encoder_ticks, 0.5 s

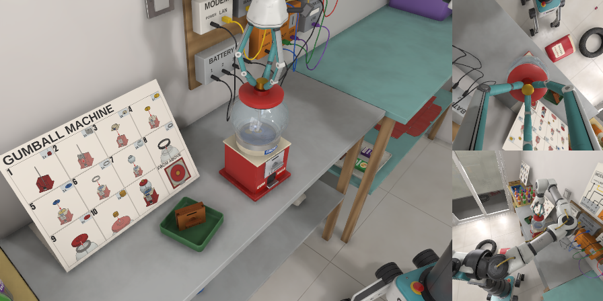R joints 112 57 -99 76 -82 101 157, 573 -372 317, 0 0 -100, 75 66 0, 22, tips 0 -17 199, 15 9 199, -15 9 199. Torso joints 375. Base. Camera 913 324 802, -25 -69 -68, -94 33 0
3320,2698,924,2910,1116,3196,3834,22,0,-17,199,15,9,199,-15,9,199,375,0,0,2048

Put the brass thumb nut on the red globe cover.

3321,2697,923,2909,1118,3196,3897,28,0,-20,199,17,11,199,-18,11,199,375,0,0,2048
